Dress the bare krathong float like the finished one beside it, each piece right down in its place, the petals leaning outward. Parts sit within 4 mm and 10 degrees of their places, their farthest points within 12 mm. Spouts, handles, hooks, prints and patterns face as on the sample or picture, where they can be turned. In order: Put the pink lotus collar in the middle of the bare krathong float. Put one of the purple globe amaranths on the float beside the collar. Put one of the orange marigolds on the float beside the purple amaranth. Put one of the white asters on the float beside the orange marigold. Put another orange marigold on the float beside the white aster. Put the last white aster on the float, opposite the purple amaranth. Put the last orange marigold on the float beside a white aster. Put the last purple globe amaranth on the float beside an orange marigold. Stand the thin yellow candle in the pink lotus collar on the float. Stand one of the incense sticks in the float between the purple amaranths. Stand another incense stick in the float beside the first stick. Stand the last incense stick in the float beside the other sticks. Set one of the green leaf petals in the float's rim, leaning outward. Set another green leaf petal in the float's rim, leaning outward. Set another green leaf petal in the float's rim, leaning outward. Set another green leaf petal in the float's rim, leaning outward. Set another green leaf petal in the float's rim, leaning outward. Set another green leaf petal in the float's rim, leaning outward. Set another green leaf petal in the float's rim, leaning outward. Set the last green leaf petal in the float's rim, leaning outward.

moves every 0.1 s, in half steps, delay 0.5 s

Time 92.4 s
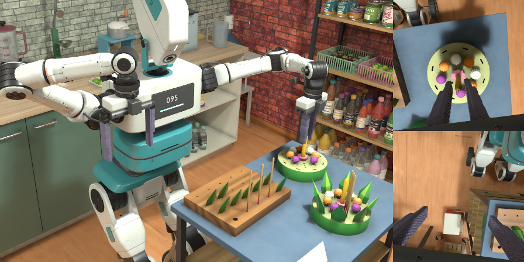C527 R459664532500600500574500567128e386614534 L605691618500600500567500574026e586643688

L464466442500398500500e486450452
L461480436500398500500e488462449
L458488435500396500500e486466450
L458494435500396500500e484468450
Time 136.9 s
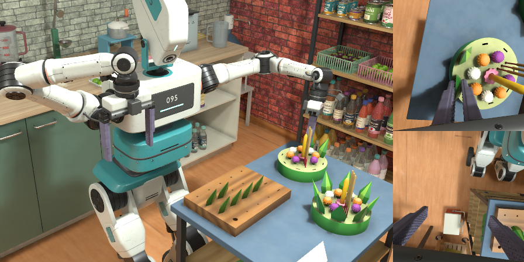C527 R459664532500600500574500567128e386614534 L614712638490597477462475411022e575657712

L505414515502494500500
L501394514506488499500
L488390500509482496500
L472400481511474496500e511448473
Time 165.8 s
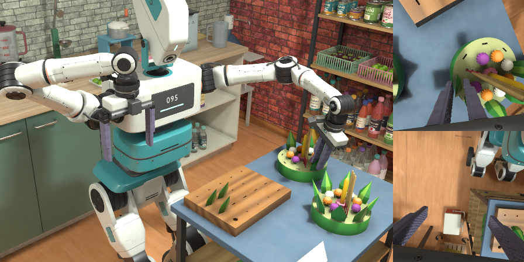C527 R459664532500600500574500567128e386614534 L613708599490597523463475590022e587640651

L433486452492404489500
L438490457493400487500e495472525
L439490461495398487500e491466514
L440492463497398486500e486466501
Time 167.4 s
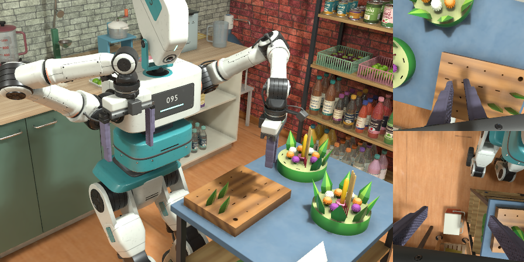C527 R459664532500600500574500567128e386614534 L561691565502599512489512401022e566614631

L430526475505458503500
L459528488502480502500
L481522498500494502500
hold
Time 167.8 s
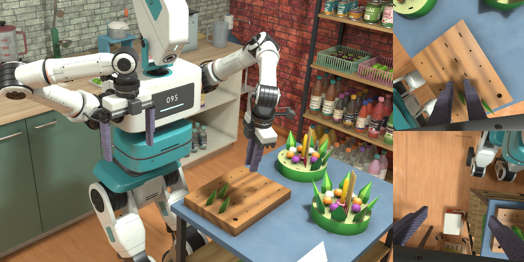C527 R459664532500600500574500567128e386614534 L543693559487597518555522420022e557614620

hold
hold
L500508502
L497518505
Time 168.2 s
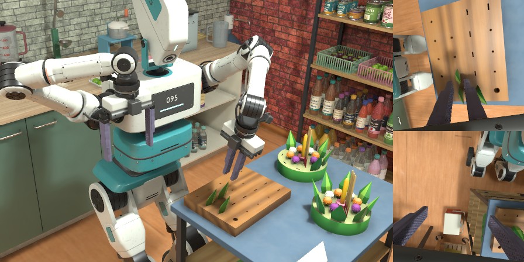C527 R459664532500600500574500567128e386614534 L532698555482597518570525433022e554615616

L493534507
L492548510
L492556510
L492554510
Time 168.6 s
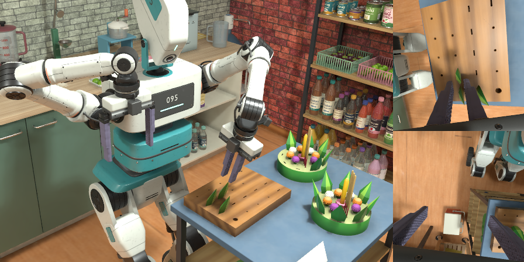C527 R459664532500600500574500567128e386614534 L532699555482597518570525433022e554615616

L491540508
L495522503
L498510500
hold
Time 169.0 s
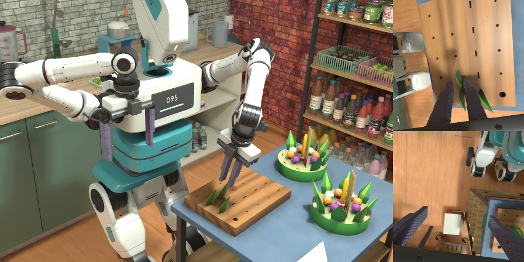C527 R459664532500600500574500567128e386614534 L530709557482597518570525433022e555618615

hold
hold
L500500500500500500478
hold
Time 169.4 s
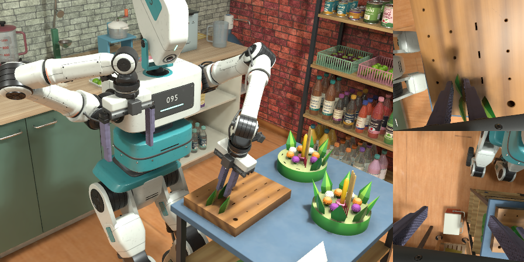C527 R459664532500600500574500567128e386614534 L529715558482597518570525433022e556620614

hold
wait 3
L500490500
L500470500
L502450502
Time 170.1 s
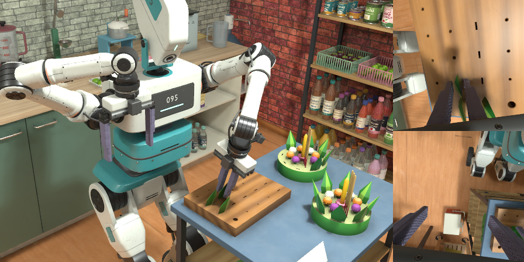C527 R459664532500600500574500567128e386614534 L529715559482597518570525433012e556620614

L503438504
L516434519500512500500
L540436549500532500500
L559450572500556500500
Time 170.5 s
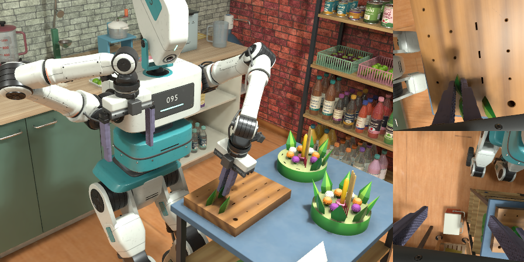C527 R459664532500600500574500567128e386614534 L529712559482597518570525433012e556618615

L569468580500582500500
L569480580502598500500e532492557
L569486580502604500500e530492559
L566490576502606500500
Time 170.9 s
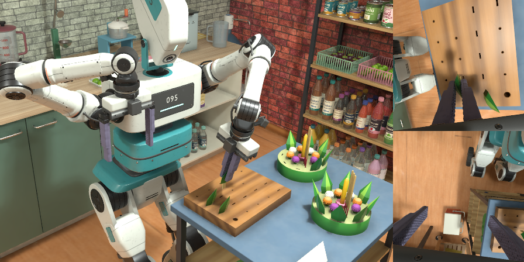C527 R459664532500600500574500567128e386614534 L533698564484597519562525425012e558612622

L566494575502606500500
L566498573502606498500
L563498571500606500500
L561498571500604500500e538532617
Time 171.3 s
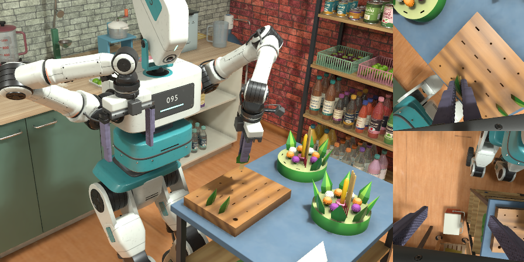C527 R459664532500600500574500567128e386614534 L549693581500597524499524403012e566610636

L561500571502604500500e531544626
L561502571502604500500e523562634
L559506572502600500500
L558514576502586500500
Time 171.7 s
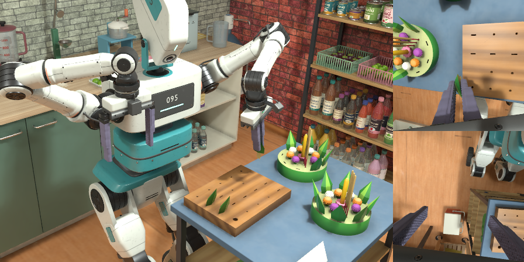C527 R459664532500600500574500567128e386614534 L563692597518597516429524434012e575613657

L556524576502566500500
L545532562502542500500
L526534538502520500500
L511526516
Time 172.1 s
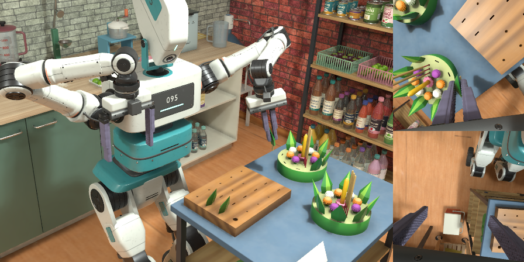C527 R459664532500600500574500567128e386614534 L577692613525597498403525504012e581627687

L503512504
hold
L500500500500500500500
hold
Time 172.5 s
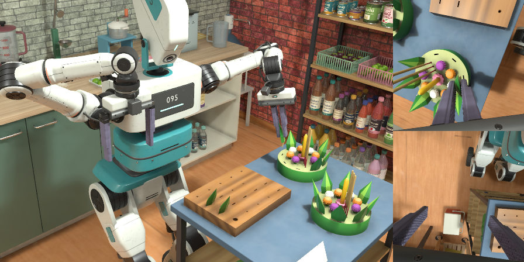C527 R459664532500600500574500567128e386614534 L586699627523597490411525537012e578647707

L500504500
L500514500
L500522500
L500524500
L498520500
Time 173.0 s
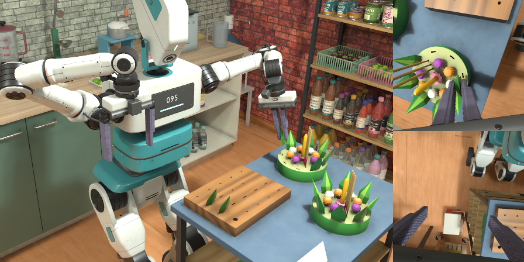C527 R459664532500600500574500567128e386614534 L587700627523597490411525538012e578648707

L498518500
L500518500
L500522500
L500528500
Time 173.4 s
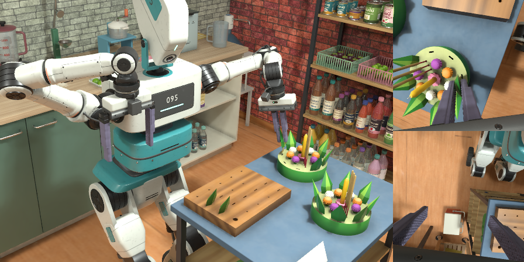C527 R459664532500600500574500567128e386614534 L587705627523597490411525537012e578649708

L500532500
L500532500
L500524500
hold
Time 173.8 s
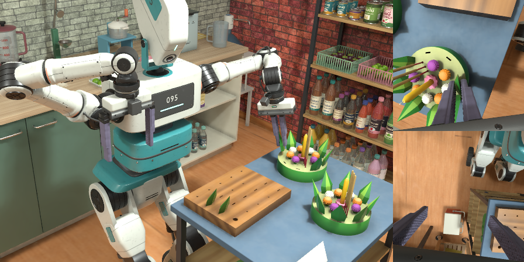C527 R459664532500600500574500567128e386614534 L587708627524597490411526537012e577651708

L500506500
L500502500
hold
hold
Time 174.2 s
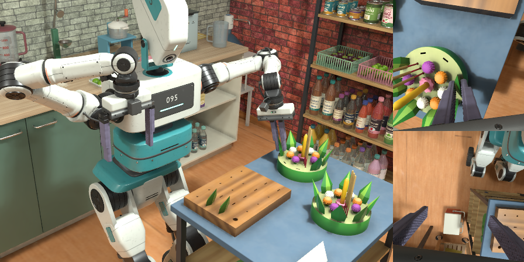C527 R459664532500600500574500567128e386614534 L587712627524597490411526537012e577652708

L500500500500500500510
hold
hold
hold
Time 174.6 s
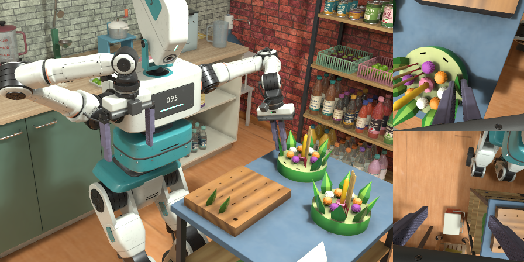C527 R459664532500600500574500567128e386614534 L587712627523597490411525537012e577652708

hold
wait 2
L496486501
L492468502
L486454501
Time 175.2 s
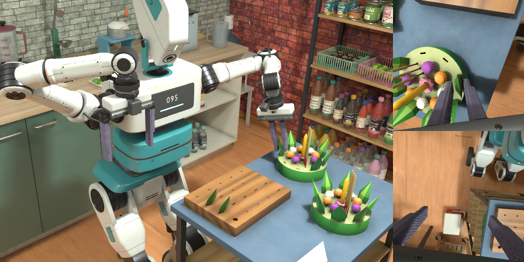C527 R459664532500600500574500567128e386614534 L587712627523597490411525537022e577652708

L478446494500502502500
L460448465503504505500
L444456436506506509500
L435468411507512515500e524408395
L431478400511516522500e515412381
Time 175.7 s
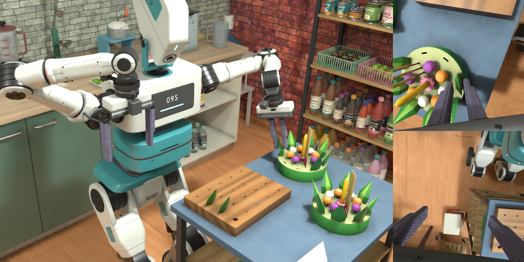C527 R459664532500600500574500567128e386614534 L585708627523597490411526537022e577651708

L434482395513520524500
L436486393513520524500
L439490390513520524500
L441492389513520524500
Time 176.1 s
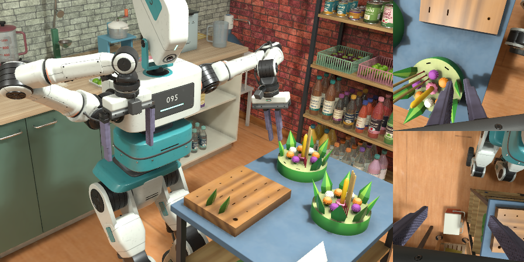C527 R459664532500600500574500567128e386614534 L574696615516598492412518543022e582635692

L445494389513520524500e472498361
L447496388515518522500
L449498388511514516500
L451500385506510511500
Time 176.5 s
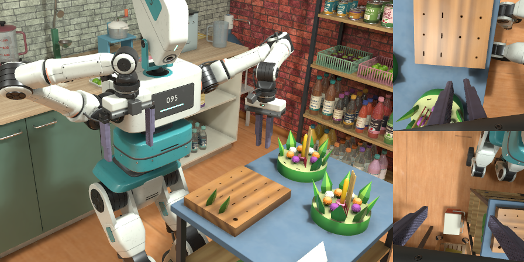C527 R459664532500600500574500567128e386614534 L559693591498600503418497557022e582624661

L453504385503506505500
L455510387
L460518400
L468526421
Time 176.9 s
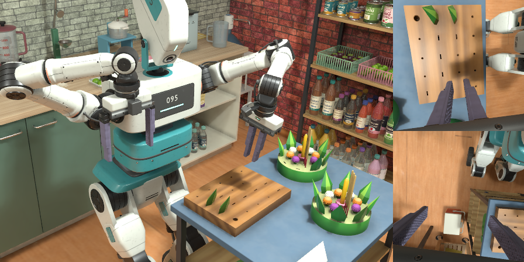C527 R459664532500600500574500567128e386614534 L548691570485598515427479565022e573625630

L480528451
L491526477
L501518494
hold
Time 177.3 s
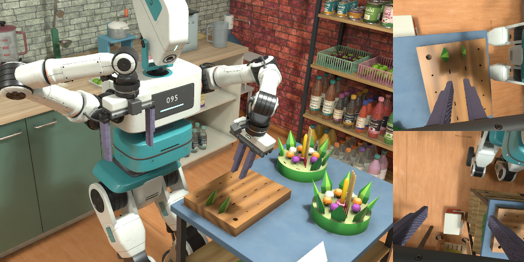C527 R459664532500600500574500567128e386614534 L536693545481596519430473567022e554633605

hold
hold
hold
L500508500
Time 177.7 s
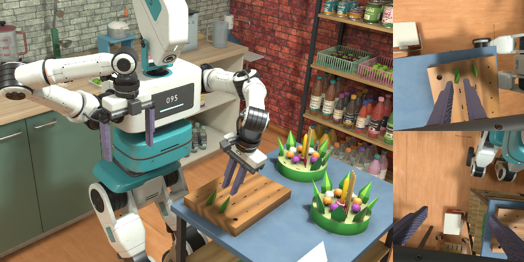C527 R459664532500600500574500567128e386614534 L532698536481597518430474567022e547638599

L496518503
L493534505
L491548508
L490556510e518510507
L492552510
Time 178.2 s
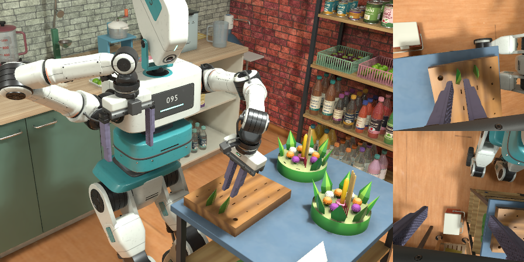C527 R459664532500600500574500567128e386614534 L532699536482597517430475567022e548638599

L493538507
L495526503
hold
L500502500
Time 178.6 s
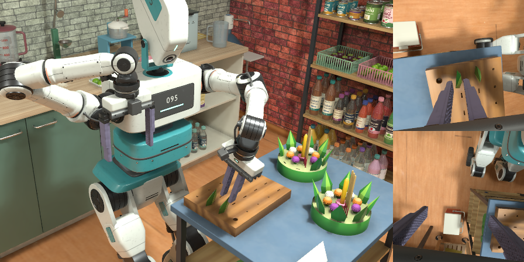C527 R459664532500600500574500567128e386614534 L530709538482597518430475567022e551640601

hold
hold
L500500500500500500478
hold
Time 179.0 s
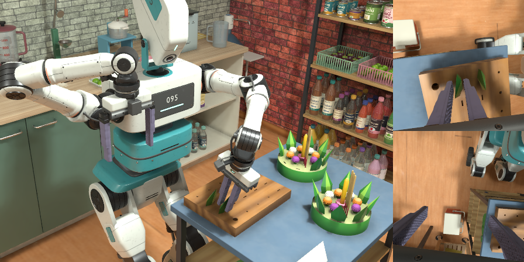C527 R459664532500600500574500567128e386614534 L529715539482597518430475567022e553642601

hold
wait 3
L500496500
L500482500
L500464500
